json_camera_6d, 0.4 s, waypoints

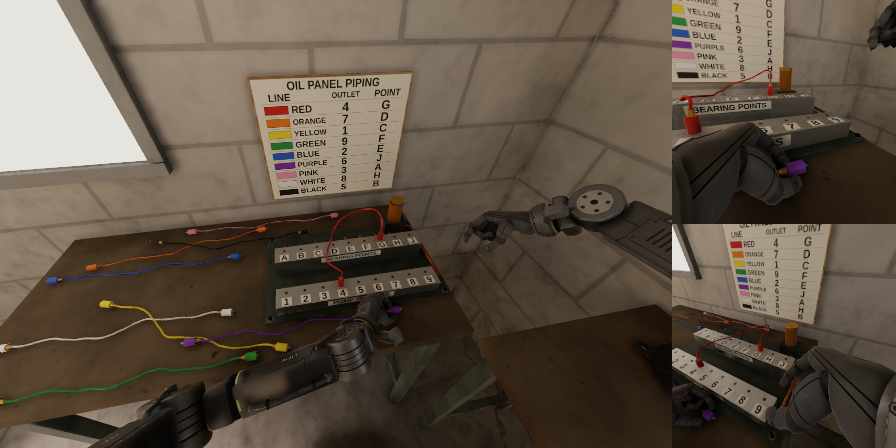R 307 45 541, -57 74 35, -28 -58 77, 17, tips 13 19 104, 13 60 105, 5 36 62, -8 34 56, -18 33 50. L 135 215 599, 68 39 63, 16 75 -64, 8, tips 16 -26 104, 13 -56 105, 5 -37 62, -8 -34 56, -18 -33 50. Base. Head 0 42. Camera 572, 0 -74 -67
{"right": {"position": [0.307, 0.045, 0.541], "rotation": [-0.775, -0.333, -0.537, -0.282, -0.578, 0.766], "gripper": 0.017, "thumb": [0.013, 0.019, 0.104], "index": [0.013, 0.060, 0.105], "middle": [0.005, 0.036, 0.062], "ring": [-0.008, 0.034, 0.056], "little": [-0.018, 0.033, 0.050]}, "left": {"position": [0.135, 0.215, 0.599], "rotation": [0.721, -0.529, -0.449, 0.157, 0.755, -0.637], "gripper": 0.008, "thumb": [0.016, -0.026, 0.104], "index": [0.013, -0.056, 0.105], "middle": [0.005, -0.037, 0.062], "ring": [-0.008, -0.034, 0.056], "little": [-0.018, -0.033, 0.050]}, "base": [0.000, 0.000, 0.000], "head": [0.001, 0.733]}

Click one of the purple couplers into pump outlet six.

{"right": {"position": [0.308, 0.045, 0.542], "rotation": [-0.775, -0.333, -0.537, -0.282, -0.578, 0.766], "gripper": 0.017, "thumb": [0.013, 0.019, 0.104], "index": [0.013, 0.059, 0.105], "middle": [0.005, 0.036, 0.063], "ring": [-0.008, 0.034, 0.055], "little": [-0.018, 0.033, 0.050]}, "left": {"position": [0.136, 0.217, 0.603], "rotation": [0.726, -0.523, -0.446, 0.159, 0.760, -0.631], "gripper": 0.004, "thumb": [0.013, -0.028, 0.104], "index": [0.013, -0.051, 0.105], "middle": [0.005, -0.037, 0.063], "ring": [-0.008, -0.034, 0.056], "little": [-0.018, -0.033, 0.049]}, "base": [0.000, 0.001, 0.000], "head": [0.001, 0.733]}
